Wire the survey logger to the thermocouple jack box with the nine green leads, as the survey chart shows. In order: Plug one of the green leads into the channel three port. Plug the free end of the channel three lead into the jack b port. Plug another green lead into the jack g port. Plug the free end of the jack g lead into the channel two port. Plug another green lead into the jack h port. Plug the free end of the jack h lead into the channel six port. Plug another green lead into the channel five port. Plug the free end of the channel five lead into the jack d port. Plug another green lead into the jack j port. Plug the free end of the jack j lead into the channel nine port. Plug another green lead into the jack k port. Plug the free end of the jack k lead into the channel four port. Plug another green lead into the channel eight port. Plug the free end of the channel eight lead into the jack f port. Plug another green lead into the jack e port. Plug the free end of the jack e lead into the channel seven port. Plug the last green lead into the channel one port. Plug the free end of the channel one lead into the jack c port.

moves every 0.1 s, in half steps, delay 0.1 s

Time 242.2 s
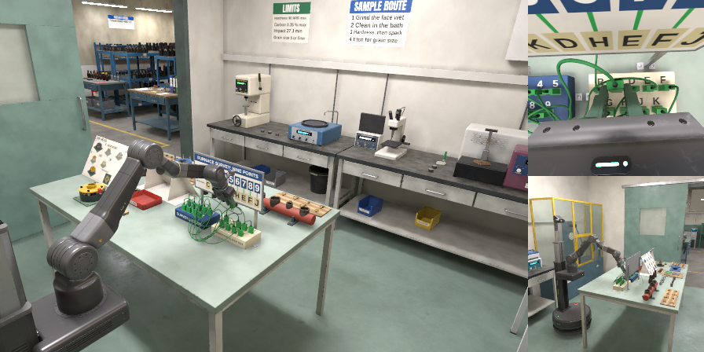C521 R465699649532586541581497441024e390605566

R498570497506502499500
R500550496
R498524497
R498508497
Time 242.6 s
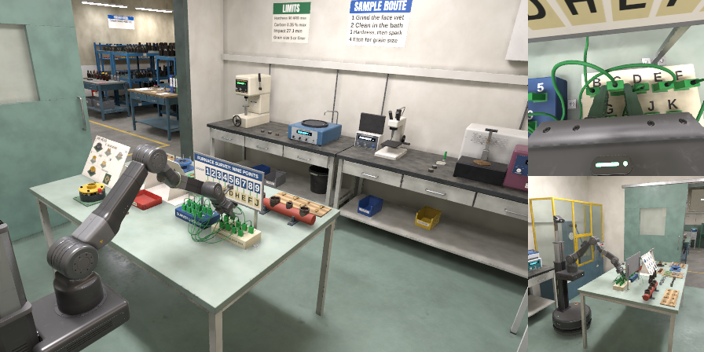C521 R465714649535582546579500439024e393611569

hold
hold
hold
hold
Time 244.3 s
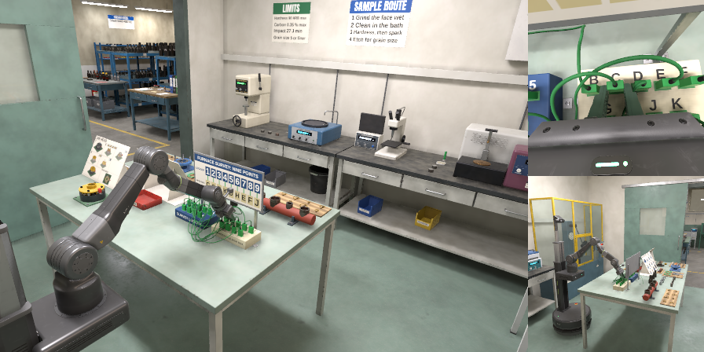C521 R465718648535582546579500439024e393612570

R499530498
R499532498
hold
hold
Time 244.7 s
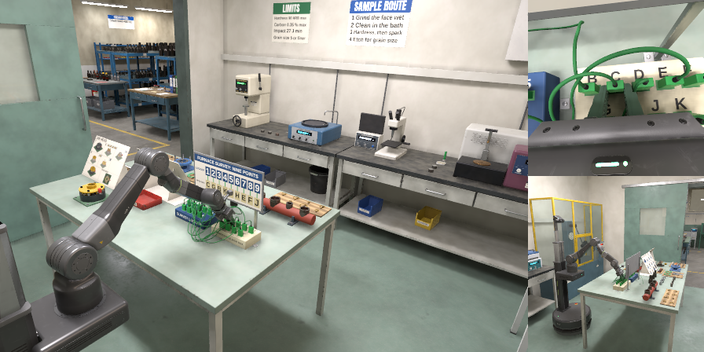C521 R465721648536581547579500439024e394614572

R499512498
R499502498
R499500498
hold
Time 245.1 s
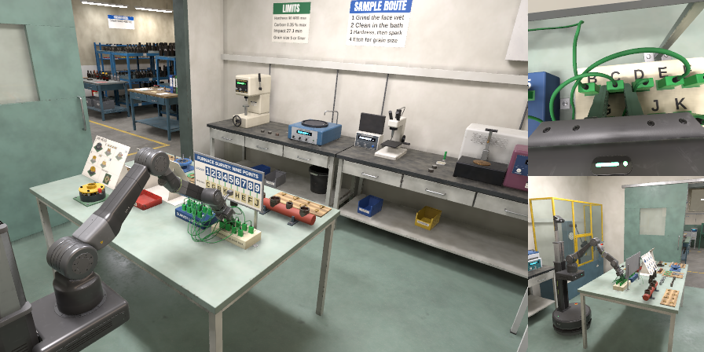C521 R465721648535582546579500439024e394614571

hold
R499500498500500500510
hold
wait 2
R494486490
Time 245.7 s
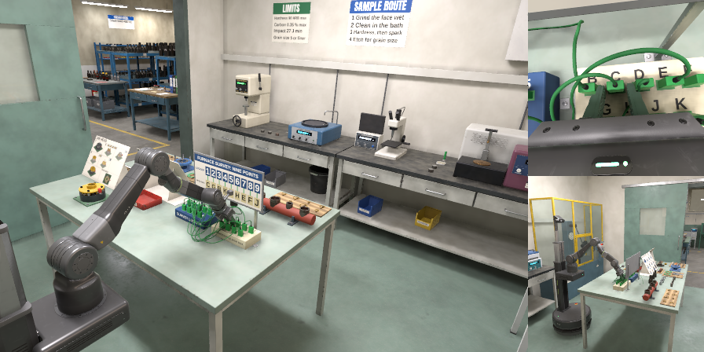C521 R465721649535582546579500439033e394614571

R484462477
R473436465
R464416454
R459408445
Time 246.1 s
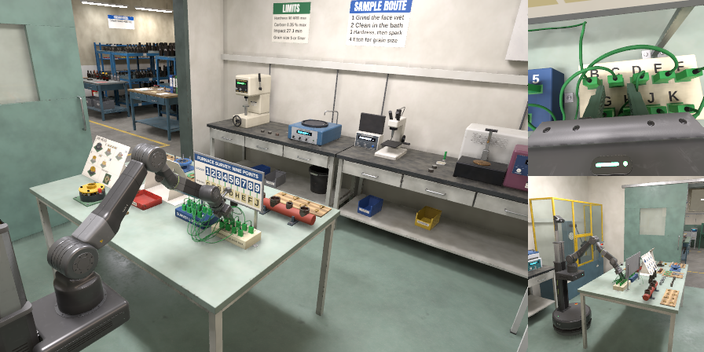C521 R462714645535582546579500439034e391607567

R457408442
R454410441
R453408439
R454412441
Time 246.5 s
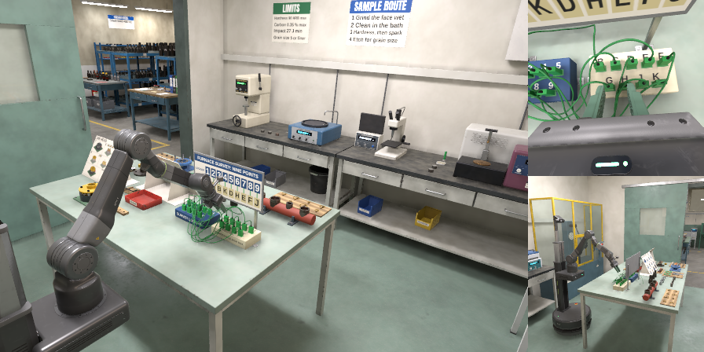C521 R453694633535582546579500439034e381590553

R458420444
R462432450
R468442461
R478462474
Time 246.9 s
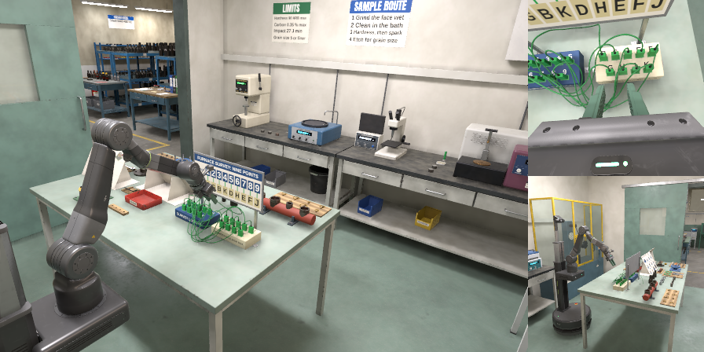C521 R444677621535582546579500439034e371578538

R490482487
hold
hold
hold
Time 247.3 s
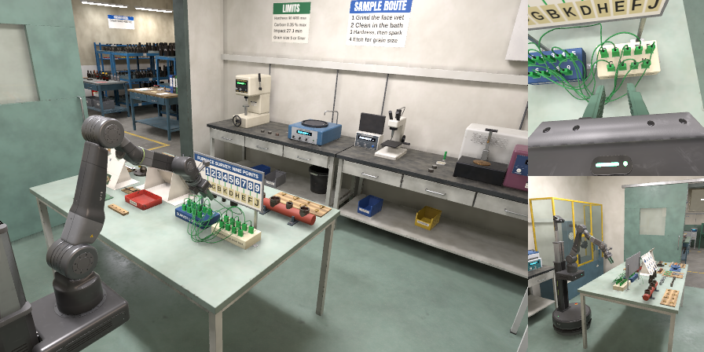C521 R442672617535582546579500439034e368576533

hold
hold
hold
hold
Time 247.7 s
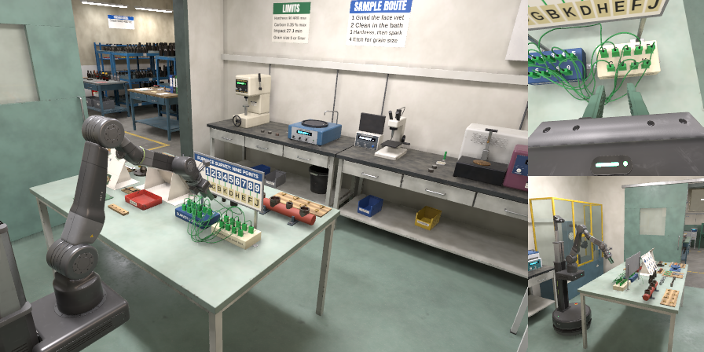C521 R442673618535582546579500439034e368576533

hold
hold
hold
hold
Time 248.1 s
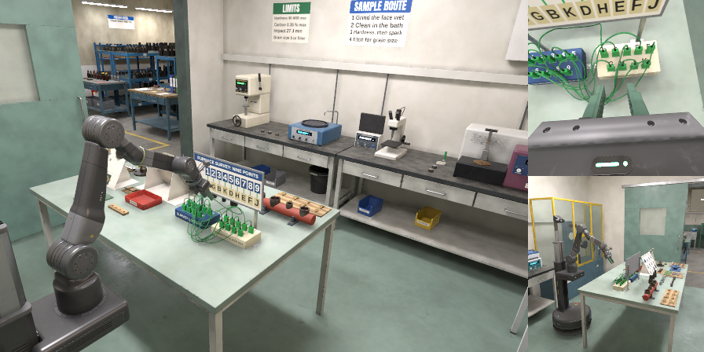C521 R442673618535582546579500439034e368576533

done
